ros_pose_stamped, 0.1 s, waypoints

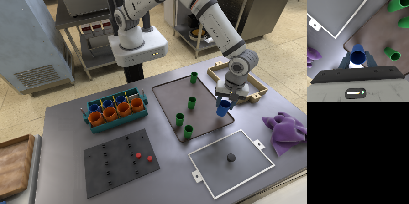R 684 244 98, 0 0 -100, -60 -80 0, 45. Base. Camera 990 -162 649, -62 17 -76, 35 93 -7
pose: {position: {x: 0.6840, y: 0.2444, z: 0.0981}, orientation: {x: -0.948, y: 0.318, z: -0.002, w: 0.001}}
gripper: {position: 0.0454}
base: {forward: 0.0000, left: 0.0000, turn_left: 0.000}

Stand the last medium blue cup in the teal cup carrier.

pose: {position: {x: 0.6505, y: 0.1969, z: 0.1651}, orientation: {x: -0.947, y: 0.320, z: -0.002, w: 0.002}}
gripper: {position: 0.0327}
base: {forward: 0.0001, left: 0.0000, turn_left: 0.000}
